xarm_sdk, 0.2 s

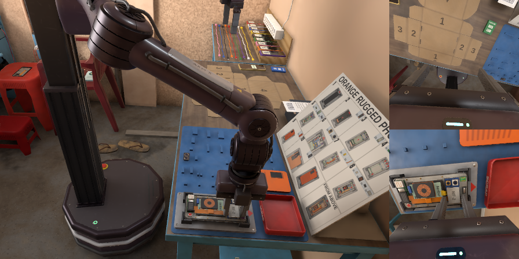R 399 -605 39, 0 0 -100, 98 -19 0, 32. L 512 16 314, 0 0 -100, 0 -100 0, 110. Base. Camera 199 -1003 607, 16 78 -60, 99 -16 6
right.set_servo_cartesian([398.9, -604.8, 39.0, 179.9, -0.1, 79.2])
right.set_gripper_position(249)
left.set_servo_cartesian([512.1, 16.2, 313.9, -179.9, 0.1, 0.0])
left.set_gripper_position(850)
base.move(0.0, 0.0, 0.0)

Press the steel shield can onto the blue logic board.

right.set_servo_cartesian([399.9, -599.9, 43.8, 179.9, -0.1, 79.2])
left.set_servo_cartesian([511.9, 16.5, 314.0, -179.9, 0.1, 0.0])
base.move(0.0, 0.1, 0.0)
